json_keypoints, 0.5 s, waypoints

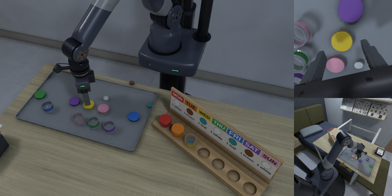R 491 -188 63, 1 0 -100, -84 -54 -1, 64. Base. Camera 1118 302 871, -63 -24 -74, -34 94 -1
{"arm": {"points": [489.7, -188.9, 182.9, 526.2, -165.7, 63.3, 455.2, -210.9, 62.5]}, "base": [0.0, 0.0, 0.000]}

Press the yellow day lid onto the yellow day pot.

{"arm": {"points": [490.1, -188.2, 160.2, 526.6, -165.3, 40.6, 455.7, -210.4, 39.9]}, "base": [0.1, -0.2, 0.000]}
